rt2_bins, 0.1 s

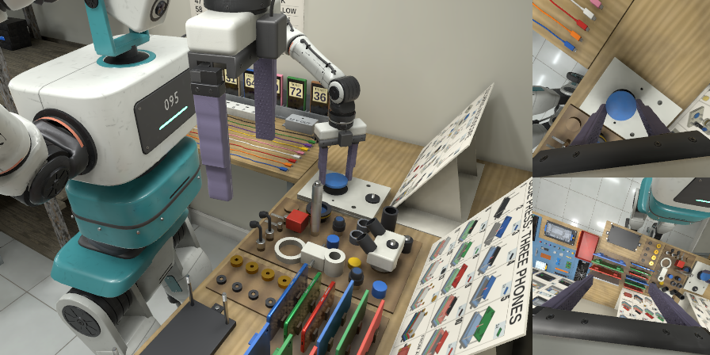R 383 -217 1256, 0 0 -100, 0 100 0, 128. L 399 376 856, -1 0 -100, 83 55 -1, 68. Base. Camera 551 -603 1503, -29 78 -55, 94 33 -2

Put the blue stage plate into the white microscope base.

0 128 128 128 128 128 128 0 128 128 124 128 128 128 141 128 128 128
